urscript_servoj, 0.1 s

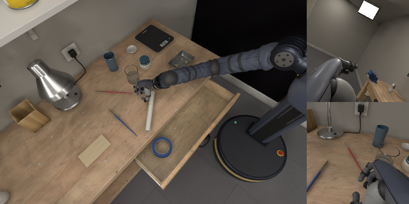R joints 10 45 20 94 9 -83 88, 504 -650 222, 51 -4 -86, -9 -100 -1, 14, tips 17 26 106, 17 67 108, 6 44 74, -10 40 66, -21 39 60. L joints 32 22 -13 125 33 -57 77, 572 91 473, 42 -88 -24, -89 -35 -29, 96, tips 15 12 123, 21 -106 124, 4 -106 125, -13 -107 122, -28 -104 102. Torso joints 698. Camera 759 -241 1029, -31 -37 -88, -68 73 -7
servoj([0.1705, 0.7891, 0.3523, 1.6452, 0.1613, -1.4565, 1.5294]) # right
rq_move(217) # right
set_thumb([0.017, 0.026, 0.106]) # right
set_index([0.017, 0.067, 0.108]) # right
set_middle([0.006, 0.044, 0.074]) # right
set_ring([-0.010, 0.040, 0.066]) # right
set_little([-0.021, 0.039, 0.060]) # right
servoj([0.5622, 0.3854, -0.2202, 2.1870, 0.5785, -0.9928, 1.3380]) # left
rq_move(0) # left
set_thumb([0.015, 0.012, 0.123]) # left
set_index([0.021, -0.106, 0.124]) # left
set_middle([0.004, -0.106, 0.125]) # left
set_ring([-0.013, -0.107, 0.122]) # left
set_little([-0.028, -0.104, 0.102]) # left
set_torso([0.698])

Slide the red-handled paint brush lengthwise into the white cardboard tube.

servoj([0.2661, 0.7744, 0.2924, 1.5508, 0.0503, -1.5130, 1.6271]) # right
rq_move(219) # right
set_thumb([0.017, 0.027, 0.106]) # right
set_index([0.017, 0.066, 0.107]) # right
